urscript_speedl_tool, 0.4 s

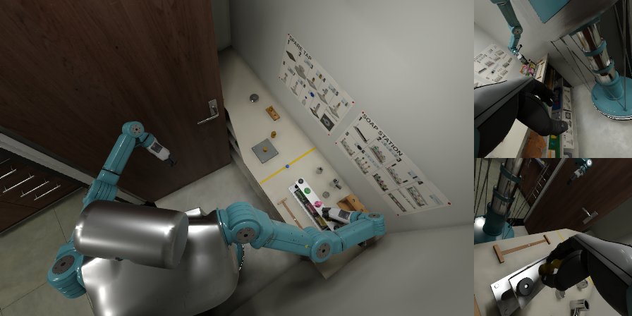R 403 1180 138, -3 100 1, -84 -4 54, 22, tips 16 29 123, 24 66 125, 6 66 124. L -351 1099 392, 3 100 -2, -88 3 48, 45, tips 16 -17 125, 24 -76 126, 6 -77 126. Base. Camera 2169, -2 94 34, 100 2 0

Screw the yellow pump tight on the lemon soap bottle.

speedl(in_tool([0.001, -0.002, 0.001, 0.01, -0.07, 2.09]), a=5) # right
rq_move(242) # right
set_thumb([0.004, 0.042, -0.018]) # right
set_index([-0.002, -0.017, -0.006]) # right
set_middle([-0.001, -0.016, -0.009]) # right
speedl(in_tool([0.000, 0.000, 0.000, 0.00, 0.00, 0.00]), a=5) # left
rq_move(137) # left
set_thumb([0.000, 0.000, 0.000]) # left
set_index([0.000, 0.000, 0.000]) # left
set_middle([0.000, 0.000, 0.000]) # left
set_base([0.000, 0.000, 0.000])
